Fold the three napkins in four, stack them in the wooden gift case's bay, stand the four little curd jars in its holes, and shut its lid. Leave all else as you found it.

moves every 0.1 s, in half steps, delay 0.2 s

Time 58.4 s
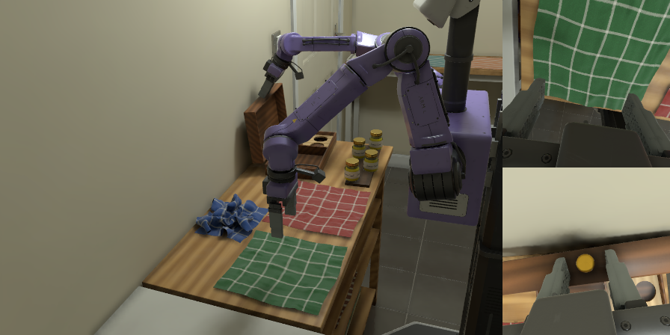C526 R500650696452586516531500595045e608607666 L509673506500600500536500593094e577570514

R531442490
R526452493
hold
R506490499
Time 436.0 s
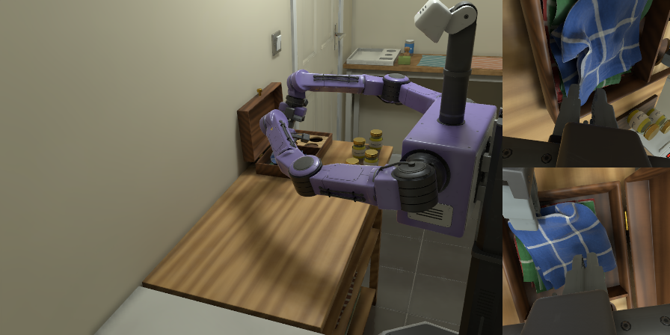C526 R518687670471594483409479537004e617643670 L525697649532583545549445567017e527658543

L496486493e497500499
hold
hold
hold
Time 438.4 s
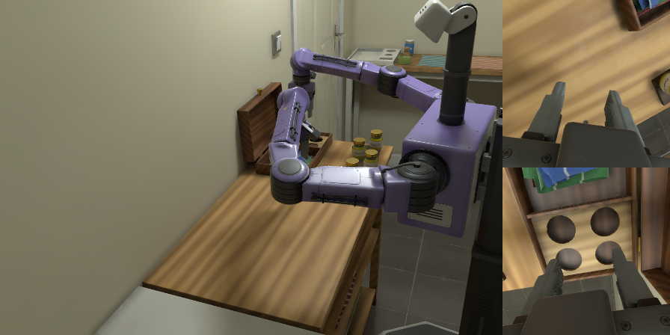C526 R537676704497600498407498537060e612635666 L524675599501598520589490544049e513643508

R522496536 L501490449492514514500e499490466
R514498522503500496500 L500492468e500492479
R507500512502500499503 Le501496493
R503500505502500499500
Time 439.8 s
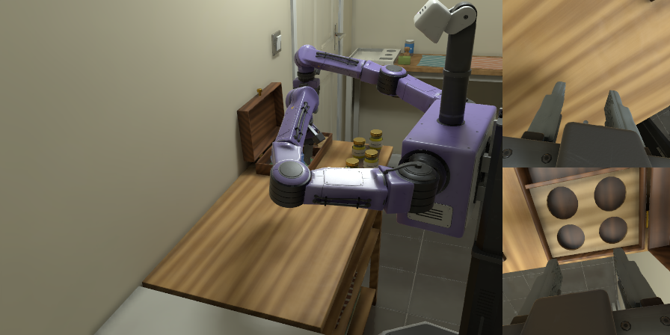C526 R544676710500600500408500538063e615634668 L524673590494599516593500536049e513641501

R565500444
R570500441
R573500437
R573500437
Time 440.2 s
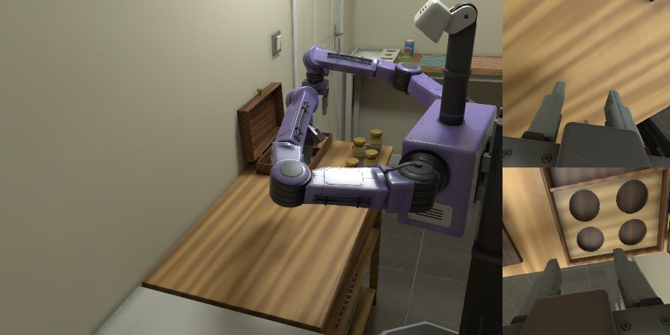C526 R551676703500600501408500538063e627635674 L524673590494599516593500536049e513641501

R573502437
R573502437e583512509
R573504437
R571506438
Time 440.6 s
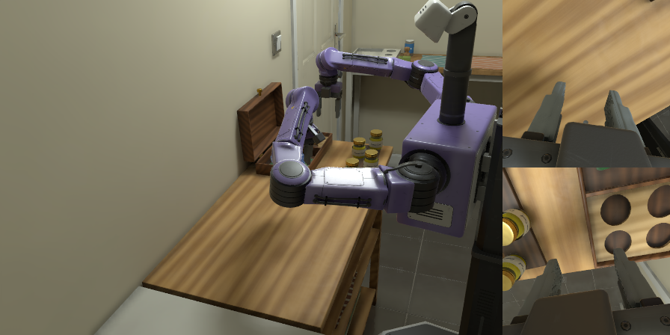C526 R564676692500600501408500538063e646635677 L524673590494599516593500536049e513641501

R572510440
R571520442
R567526444498498501500
R563534449
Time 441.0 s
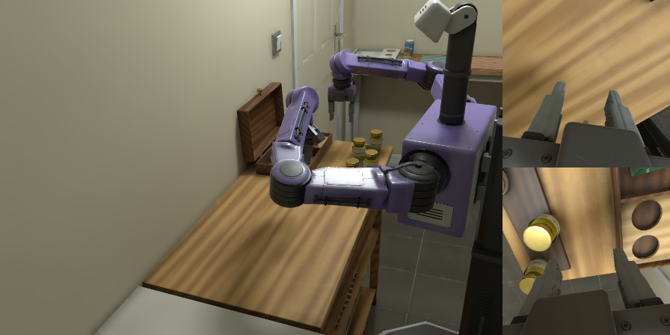C526 R574677684500600501408500538063e655637677 L524673590494599516593500536049e513641501

R557536455
R546534463499500498500
R535526472
R520516482
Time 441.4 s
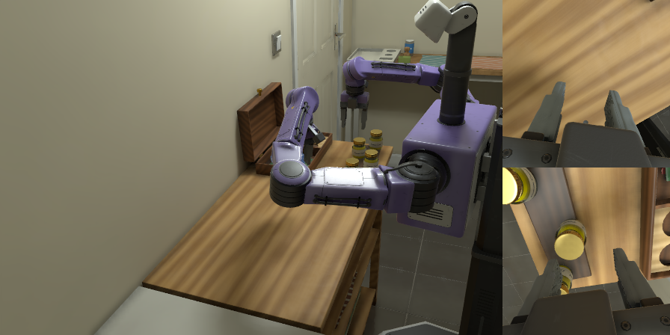C526 R584682675499600500407499537063e668641676 L524673590494599516593500536049e513641501

hold
hold
hold
hold
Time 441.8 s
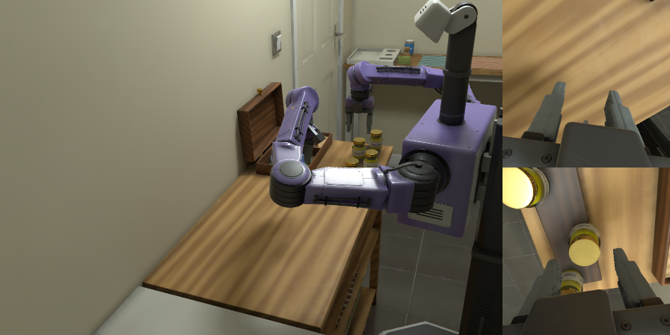C526 R587684673500600500407500538063e670641675 L524673590494599516593500536049e513641501

R502510499
R503520501
R504532500
R504540503
R503544501
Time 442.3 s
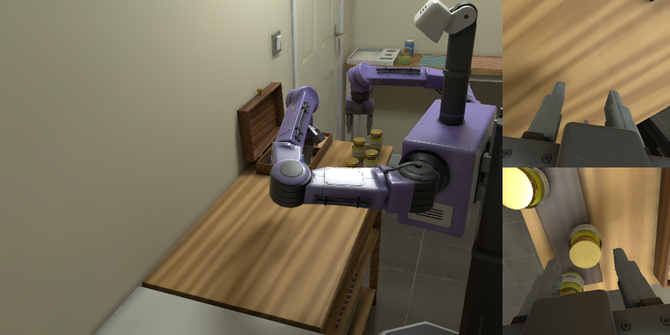C526 R587686673500600500407500538063e670642675 L524673590494599516593500536049e513641501

R503546501
R502542499
R500536500
R500524500
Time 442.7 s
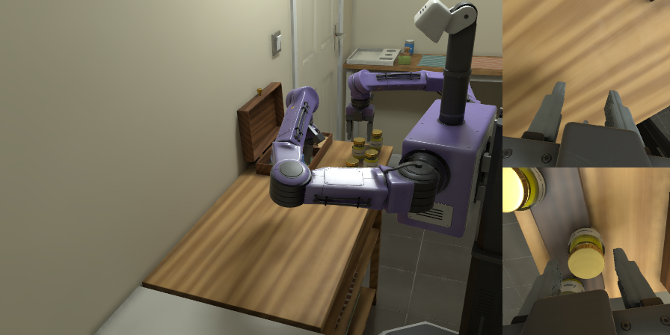C526 R588694673500600500407500538063e671644675 L524673590494599516593500536049e513641501

R500514500
hold
hold
hold
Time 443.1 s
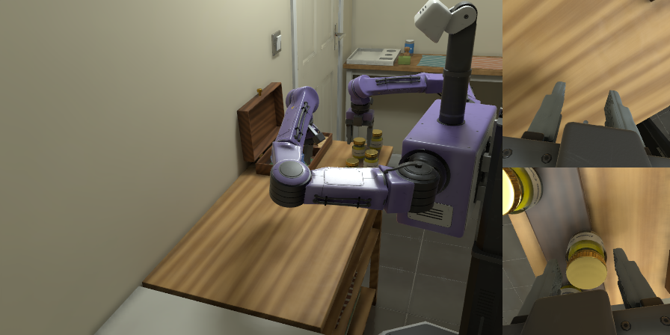C526 R587697673500600500407500538063e671644675 L524673590494599516593500536049e513641501

R500500500500500500471
hold
hold
hold
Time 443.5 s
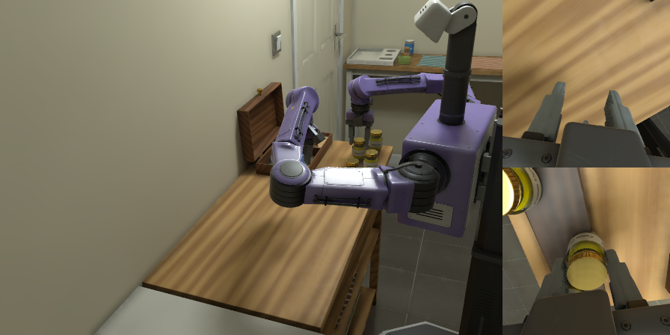C526 R588697673500600500407500538043e671644675 L524673590494599516593500536049e513641501

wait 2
R500488500
R500474500
R500458500
R499450498
R499444498499500498500
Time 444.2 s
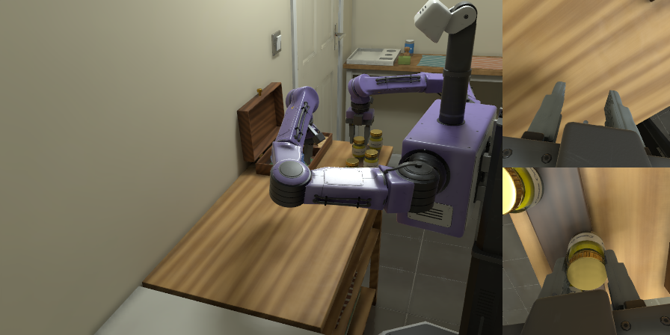C526 R587694673500600500407500538043e671644675 L524673590494599515593500536049e513641501

R500442500
R500446500
R500454500
R500470500
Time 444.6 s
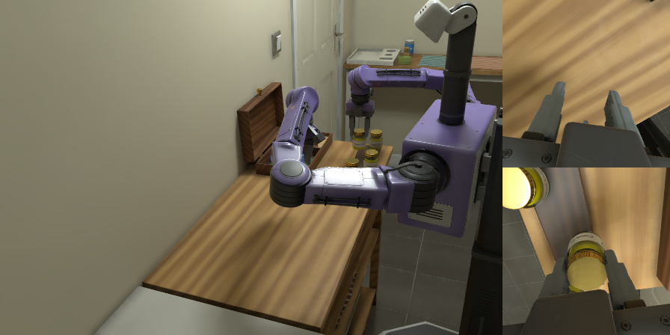C526 R587687673500600500407501538043e671642675 L524673590494599516593500536049e513641501

hold
R500492500
hold
hold
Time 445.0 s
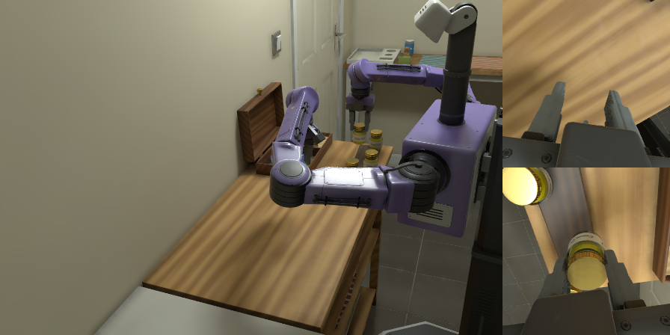C526 R587682673501600500407501538043e670641675 L524673590494599516593500536049e513641501

hold
B500500501
B500500511
B500500528
R496498497 L498500497 B500500547
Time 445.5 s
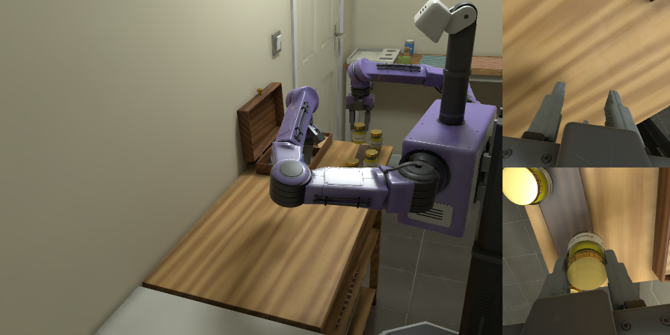C526 R587682673501600500407501537043e669641676 L524673590494599516593500536049e513641500

R495498496 B500500557
B500500557
B500500547
B500500529
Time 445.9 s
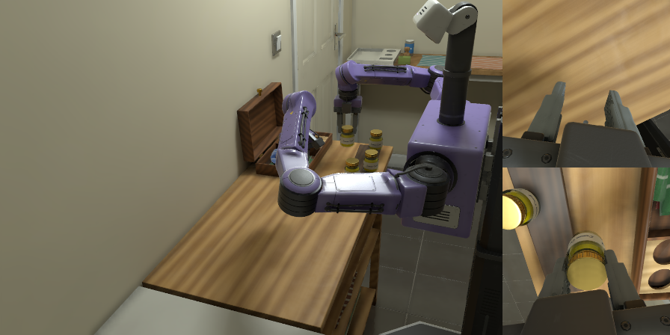C526 R570682665501600500403501524043e648641680 L519673574492599514587500549049e521641483

hold
R504500503 L502500503
hold
hold
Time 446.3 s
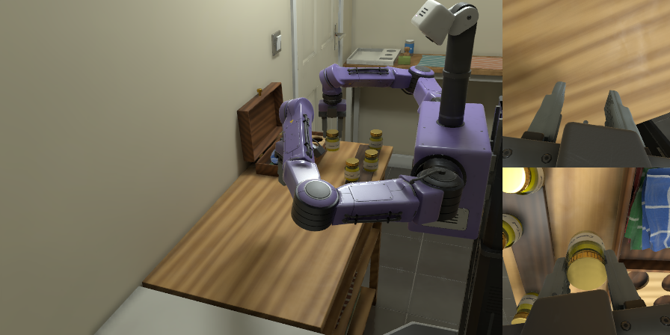C526 R561682660501600500401501517043e641641680 L517673565491599514583500555049e525641477

hold
hold
hold
R495498507
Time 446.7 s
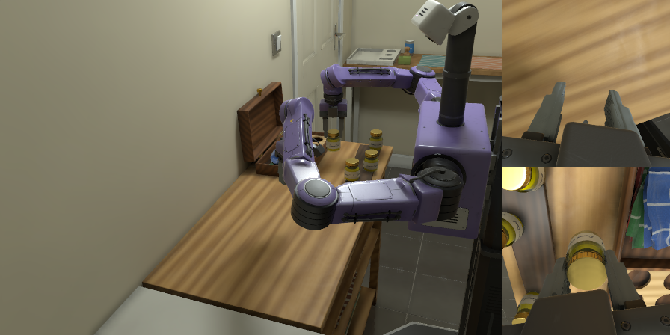C526 R561682661501600500402501518043e642641680 L517673566491599514584500555049e525641477

R486498517500502500500
R474500528500504500500
R465500540500506500500
R456500549500508500500
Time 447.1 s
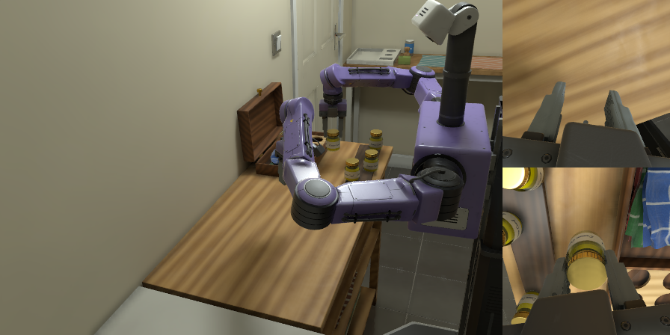C526 R560682662501600500402501518043e640640680 L517673566491599514584500555049e525641477

R451500557501508502500
R449500560501510502500
R447502561501510502500
R448502563501510502500
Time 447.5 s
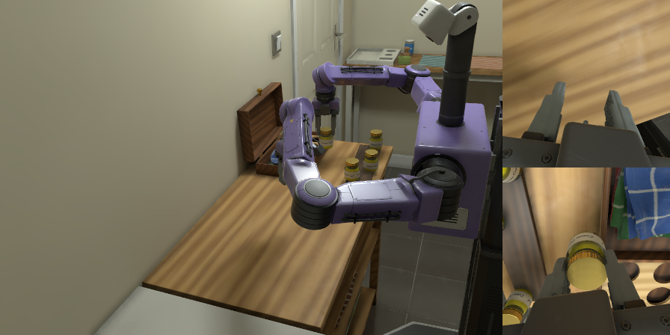C526 R554682670501600499402501522043e635639680 L517673566491599514584500555049e525641477

R448500563501508502500
R448500563501508502500
R447500561503508501500
R445500562503510501500e441500489
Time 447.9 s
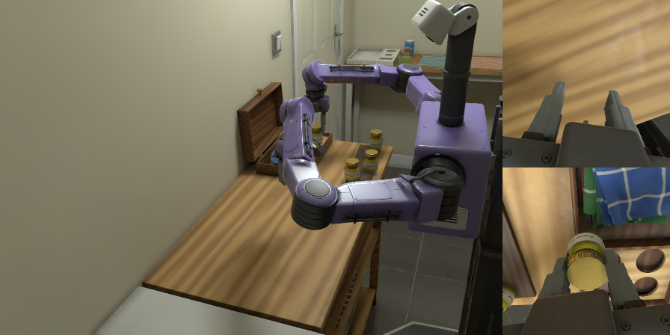C526 R546683679501600499404501526043e630638680 L517673566491599514584500555049e525641477

R445500562503510501500
R445500562501510502500
R448500563501508502500
R448500563501508502500
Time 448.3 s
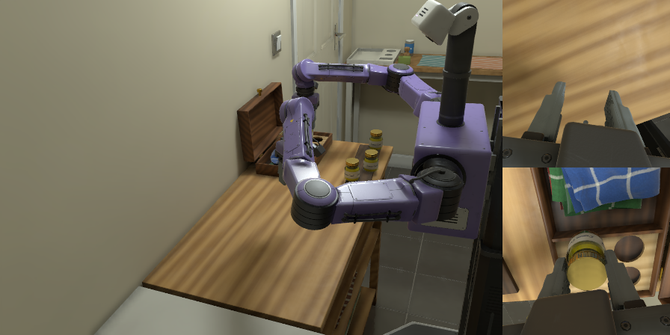C526 R537683690501600500405501532043e618637678 L517673566491599514584500555049e525641477

R449504560501508502500
R456516549501508502500
R468530536
R480536522
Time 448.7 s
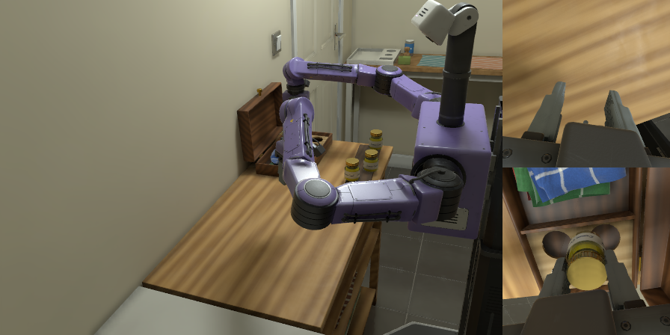C526 R530684698500600500406500535043e610637675 L517673566491599514584500555049e525641477

R491534512
R496522505
R498512501500502500500
hold
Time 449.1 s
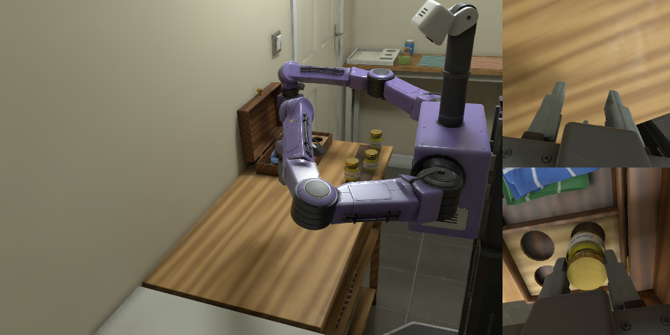C526 R526689703500600500407500538043e604639672 L517673566491599514584500555049e525641477

hold
hold
R502498499
hold
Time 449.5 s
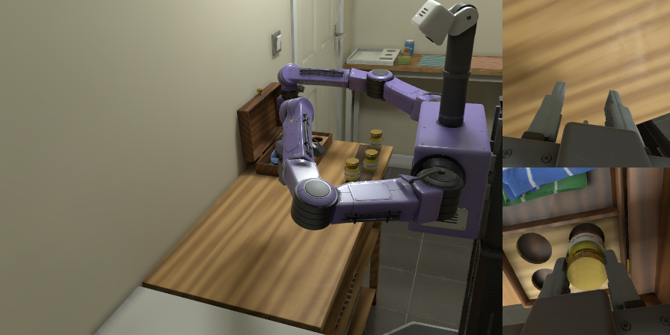C526 R526691703500600500408500538043e603639672 L517673566491599514584500555049e525641477

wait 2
R498500497
R495502496
R495506496
R496508497502498499500
R499510498
R499510498
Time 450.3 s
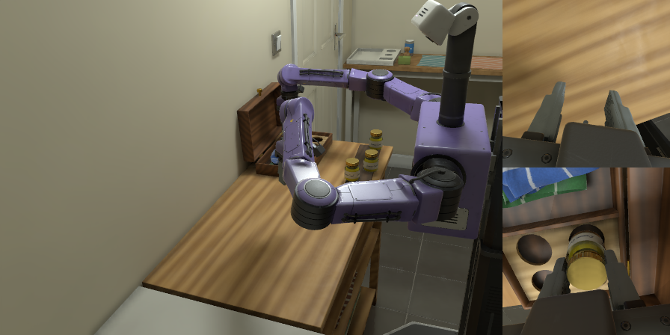C526 R525691703500600500408500538043e603639672 L517673566491599514584500555049e525641477

R502510499500500500500
R502510499
R502510499
R499512498
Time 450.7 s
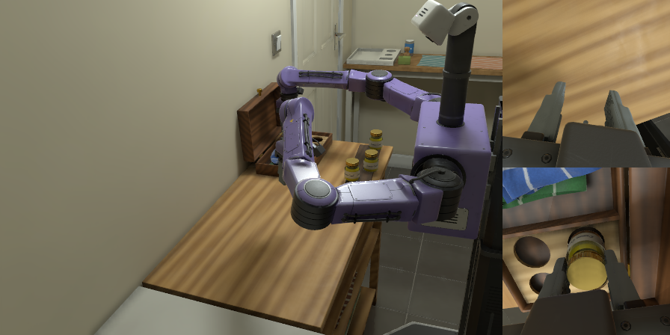C526 R525693703500600500407500538043e603640672 L517673566491599514584500555049e525641477

R499512498
R500512500
R500510500
R502510499
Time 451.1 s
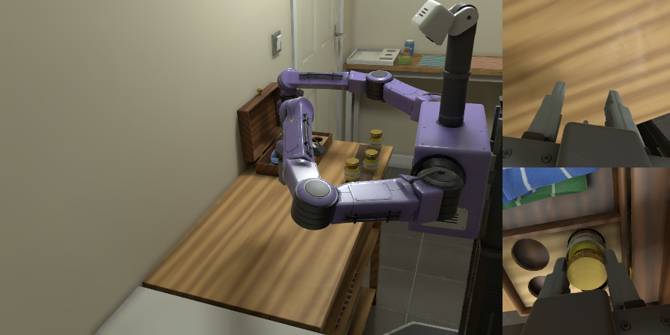C526 R525695703500600500407500538043e603640672 L517673566491599514584500555049e525641477

R502510499
R502510499
R500510500
R500510500
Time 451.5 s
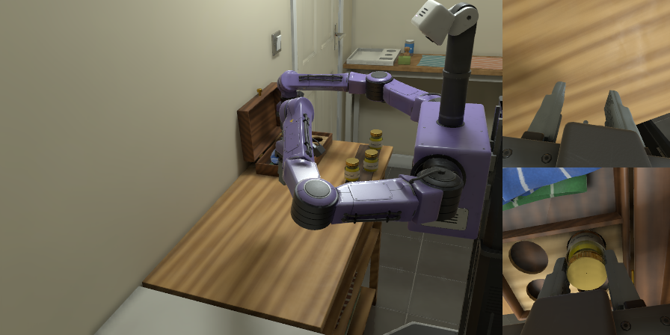C526 R525697703500600500407500538043e603641672 L517673566491599514584500555049e525641477

hold
hold
hold
hold
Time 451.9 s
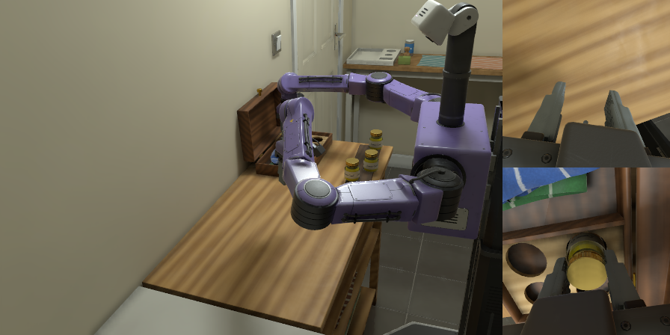C526 R525699703500600500407500538043e603642672 L517673566491599514584500555049e525641477

R500502500500500500517
hold
hold
hold
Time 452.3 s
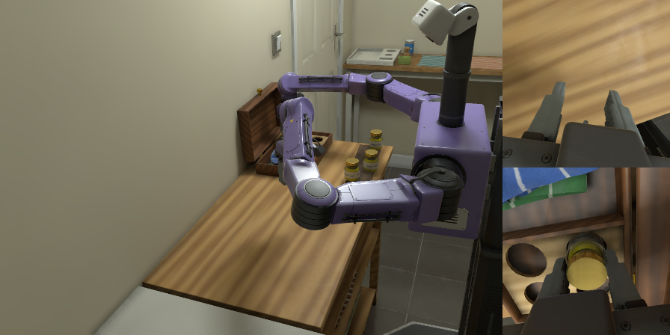C526 R525699703500600500407500538060e603642672 L517673566491599514584500555049e525641477

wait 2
R499488498e500502500
R500474500e500498500
R502456499
R508442498
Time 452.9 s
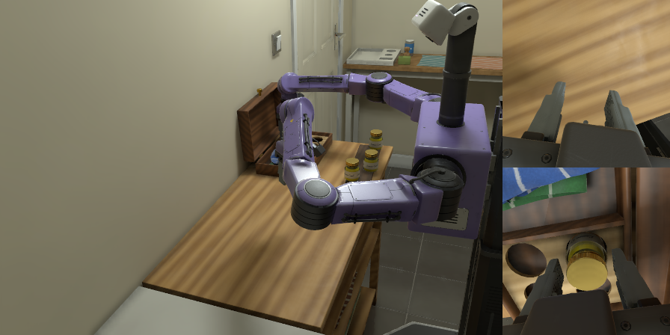C526 R525698703500600500407500538060e603642672 L517673566491599514584500555049e525641477

R527440494
R549446493
R572460490
R585472489
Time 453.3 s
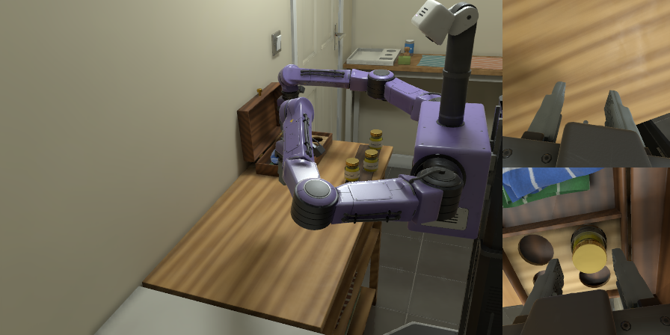C526 R528689702500600501407500538060e607639674 L517673566491599514584500555049e525641477

R591482486
R593486487
R594488484e597514519
R594488484e595518514
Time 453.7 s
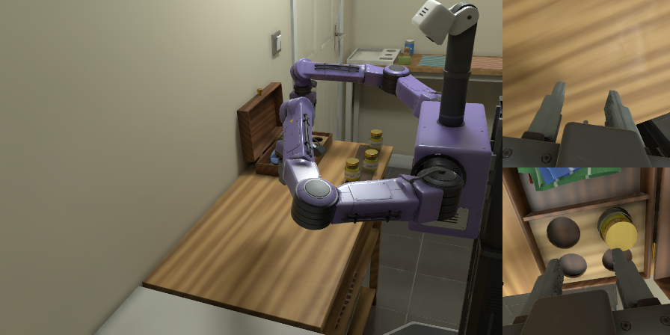C526 R541685700500600501407499538060e622638679 L517673566491599514584500555049e525641477

R595488486
R595488486497500499503
R595490486
R595494486
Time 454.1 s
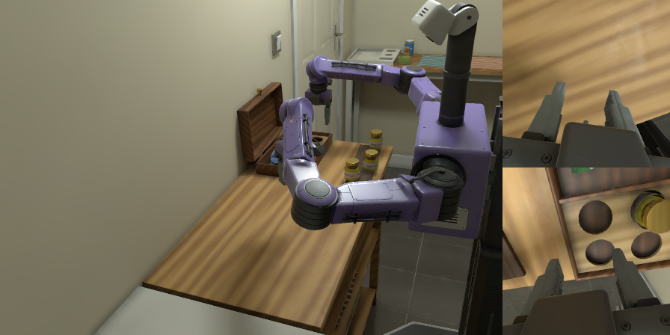C526 R556683698499600501407499538063e637640680 L517673566491599514584500555049e525641477

R595500486
R595506486
R595510486
R593512487
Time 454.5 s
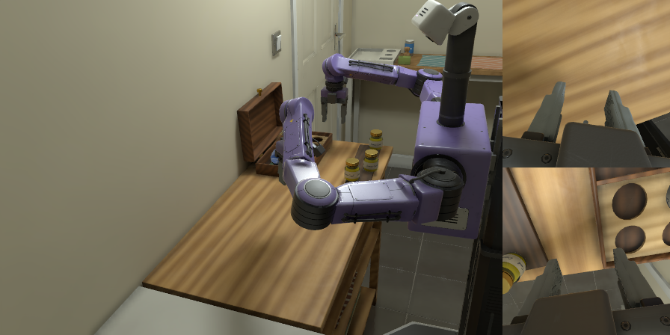C526 R569682696499600500407499538063e648643680 L517673566491599514584500555049e525641477

R593512487
R593510487
R594510484
R594510484
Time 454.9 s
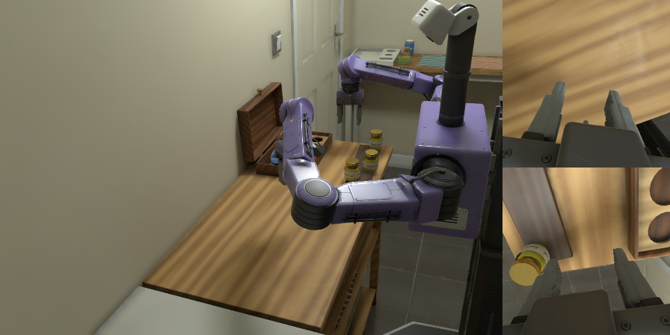C526 R585684694499600500407499538063e665651675 L517673566491599514584500555049e525641477

R589510487e574522457
R583510488e565520457
R568508490
R552506492
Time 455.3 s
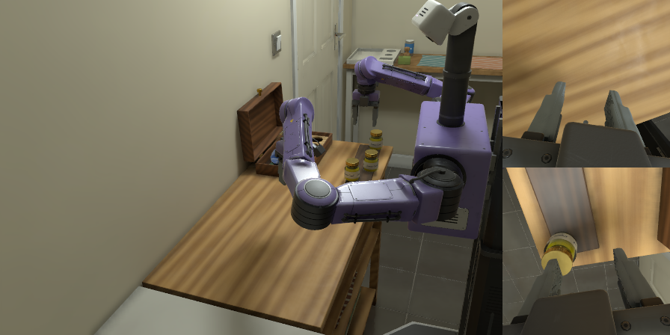C526 R598686692499600500407499538063e674655670 L517673566491599514584500555049e525641477

R532504496
R517502497
hold
hold
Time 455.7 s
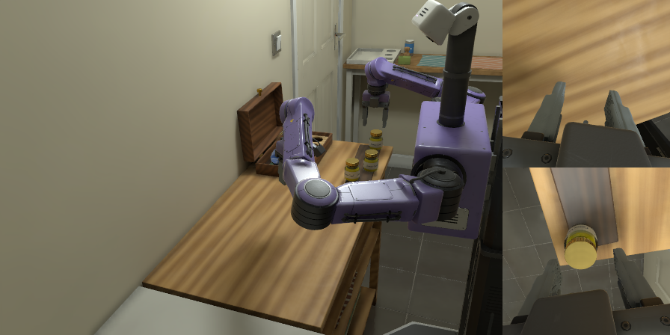C526 R606686691499600500407500538063e681657665 L517673566491599514584500555049e525641477

hold
R502508499
R505516497
R507526496
R507532496502502499500
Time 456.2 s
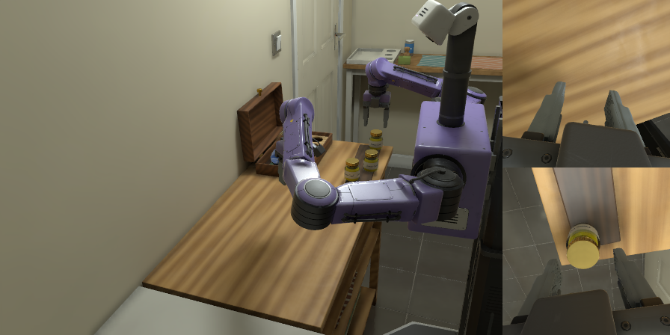C526 R606688690500600500407500538063e682658664 L517673566491599514584500555049e525641477

R505538497
R503538498
R501536497500500500500
R502530499
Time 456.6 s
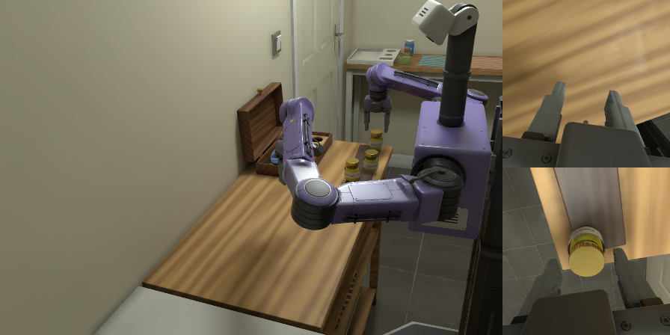C526 R607693690500600500408500539063e683660662 L517673566491599514584500555049e525641477

R500520500
hold
hold
hold
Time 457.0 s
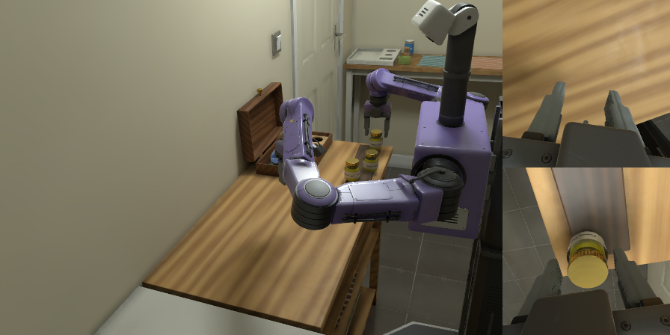C526 R607697690500600500408500538063e684662661 L517673566491599514584500555049e525641477

hold
R500500500500500500471
hold
hold
hold
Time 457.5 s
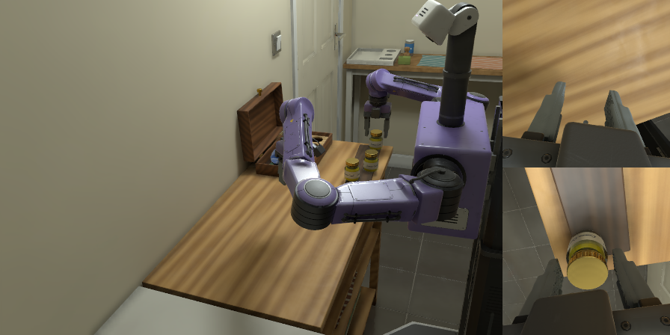C526 R607697690500600500408500538043e684662661 L517673566491599514584500555049e525641477

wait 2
R500490500
R499478498
R499460498
R494446501
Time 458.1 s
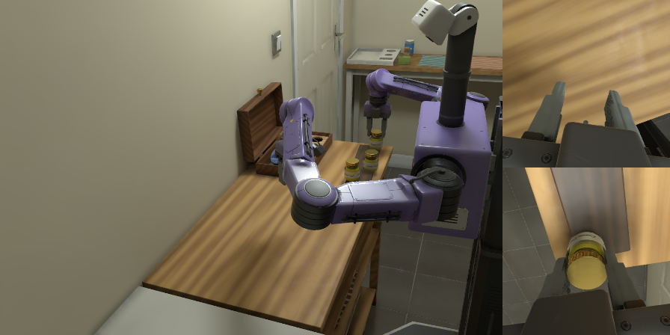C526 R607696690500600500408500538043e684661662 L517673566491599514584500555049e525641477

R479444507
R459448513
R441462521
R429472525
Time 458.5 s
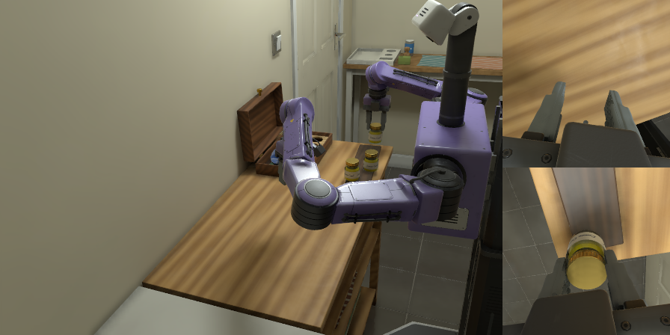C526 R605688691500600500408500538043e681657665 L517673566491599514584500555049e525641477

R424480528
R423482527
R421486527
R421488527
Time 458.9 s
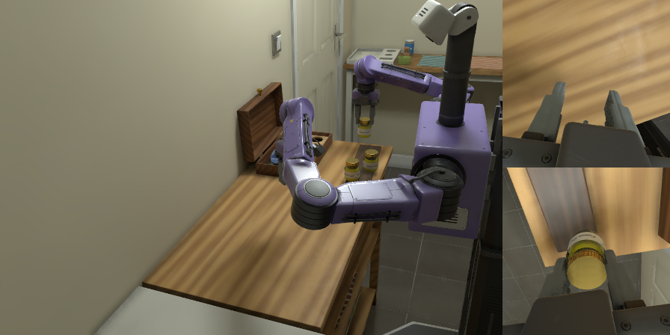C526 R594684695501600500408501538043e671652672 L517673566491599514584500555049e525641477

R421492527
R421494527
R421498527
R420500528
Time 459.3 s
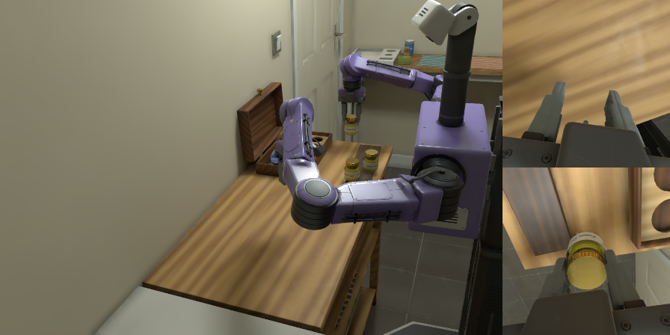C526 R581683700501600500408501538043e659648677 L517673566491599514584500555049e525641477

R420500528
R421500530501500502500
R422500529
R422500529
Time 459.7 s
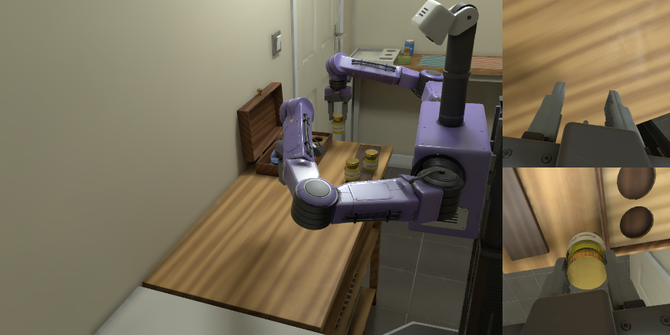C526 R569683704501600500408501538043e647644680 L517673566491599514584500555049e525641477

R421500527
R421502527
R420502528
R421502530
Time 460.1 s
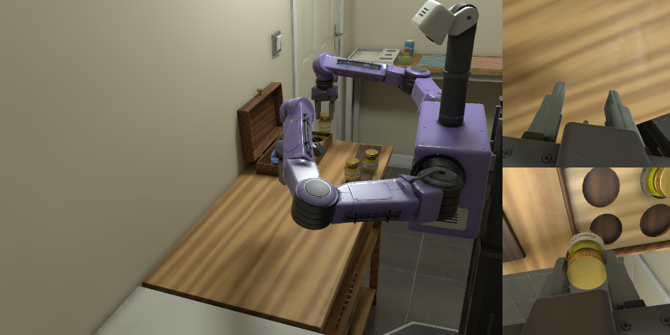C526 R557684709500600499408501538043e634640680 L517673566491599514584500555049e525641477

R421500530
R422500529
R422500529
R424504528
